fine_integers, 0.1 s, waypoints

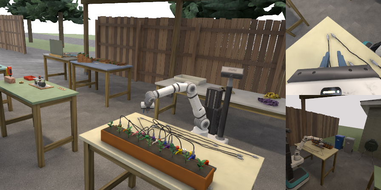R 486 -351 131, -36 -46 -81, -78 62 0, 25. Base. Camera 1868 740 816, -74 -61 -29, -65 76 6
48628,-35054,13051,11133,-23021,3654,2459,0,0,0

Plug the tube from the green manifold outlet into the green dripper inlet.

47501,-37606,11578,11400,-22048,4374,2459,0,4,0
